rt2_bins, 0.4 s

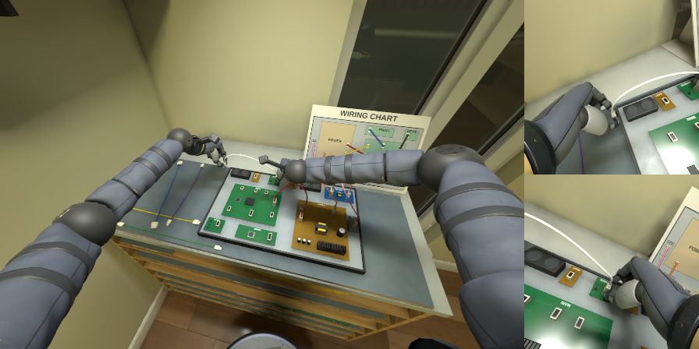R 651 -128 63, 19 24 -95, 93 -35 10, 0, tips 17 38 124, 16 59 127, 7 45 62, -10 43 56, -22 42 51. L 723 78 94, -9 -31 -95, -95 31 -1, 1, tips 15 -36 124, 16 -59 125, 7 -45 62, -10 -43 56, -22 -42 51. Base. Camera 128 -8 626, 70 -8 -71, -11 -99 0

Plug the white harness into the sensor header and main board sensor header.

0 128 128 128 131 134 127 255 128 128 128 128 128 128 128 128 128 128 128 128 128 128 128 128 128 128 128 128 128 255 128 128 128 128 128 128 128 128 128 128 128 128 128 128 128 128 128 128
